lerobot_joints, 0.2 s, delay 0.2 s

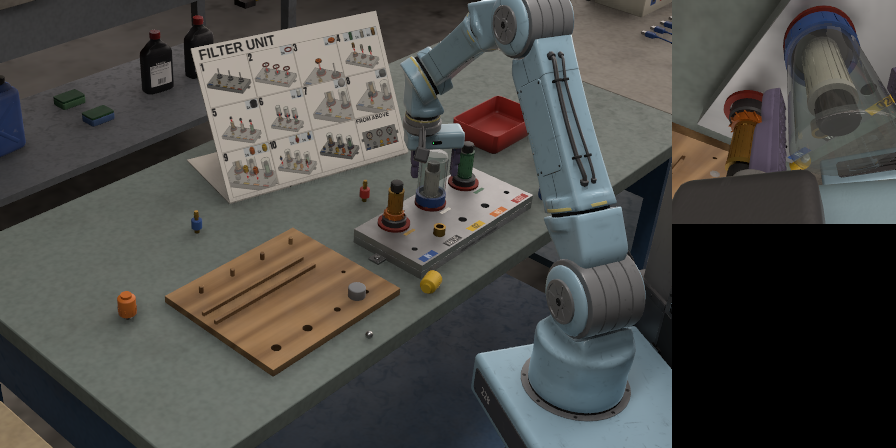R joints 84 33 4 102 -18 53 6, 139 -505 953, 0 -1 -100, -99 14 0, 63. Torso joints 511. Base. Camera 802 1040 1918, -26 -80 -55, -96 29 4
{"j1.pos": 84.1, "j2.pos": 32.7, "j3.pos": 4.3, "j4.pos": 101.6, "j5.pos": -17.6, "j6.pos": 53.0, "j7.pos": 5.9, "grip.pos": 87, "t1.pos": 510.8, "forward.pos": 0.0, "left.pos": 0.0, "turn_left.pos": 0.0}

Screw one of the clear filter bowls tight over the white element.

{"j1.pos": 93.4, "j2.pos": 30.8, "j3.pos": 16.3, "j4.pos": 107.1, "j5.pos": -26.0, "j6.pos": 50.5, "j7.pos": -36.8, "grip.pos": 87, "t1.pos": 510.7, "forward.pos": -0.1, "left.pos": -0.1, "turn_left.pos": 0.0}
